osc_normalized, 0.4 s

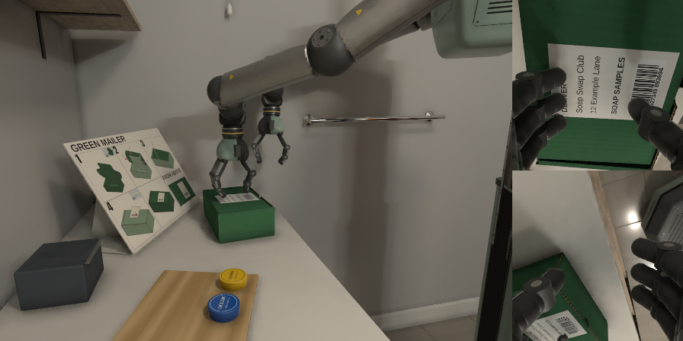R 595 -112 157, 0 11 -99, -95 -32 -4, 56, tips 0 -38 145, 23 36 146, 0 36 146, -23 37 146. L 639 114 109, 1 2 -100, -78 -62 -2, 53, tips 0 35 145, 23 -35 147, 0 -35 147, -23 -35 147. Base. Camera 294 915 355, 32 -92 -22, -95 -32 -2

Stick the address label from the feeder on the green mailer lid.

[-0.003, 0.002, 0.003, 0.000, 0.000, 0.000, 0.11, 0.000, 0.000, 0.000, 0.000, 0.000, 0.000, 0.000, 0.000, 0.000, 0.000, 0.000, 0.000, -0.073, -0.036, 0.312, 0.184, -0.249, -0.025, 0.04, 0.000, 0.000, 0.000, 0.000, 0.000, -0.002, 0.000, 0.000, 0.000, 0.000, -0.006, -0.002, 0.000, 0.000, 0.000]
